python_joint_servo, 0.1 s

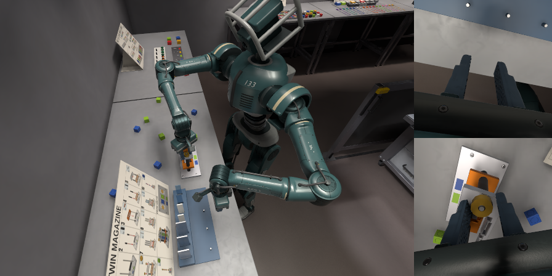R joints 94 11 -104 93 -86 77 -21, 418 18 154, -2 -1 -100, 98 21 -2, 34. L joints 72 65 -79 110 81 -87 -155, 420 303 147, 0 0 -100, -34 -94 0, 32. Torso joints 501. Base. Camera 626 581 919, -34 -58 -74, -86 51 -1
right.servo_j([1.636, 0.184, -1.818, 1.616, -1.499, 1.342, -0.364])
right.gripper.move(0.034)
left.servo_j([1.250, 1.127, -1.379, 1.920, 1.412, -1.524, -2.706])
left.gripper.move(0.032)
torso.move(0.501)
base.move(0.000, 0.000, 0.000)

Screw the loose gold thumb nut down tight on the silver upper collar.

right.servo_j([1.621, 0.183, -1.802, 1.613, -1.513, 1.357, -0.890])
left.servo_j([1.250, 1.128, -1.379, 1.920, 1.412, -1.523, -2.707])
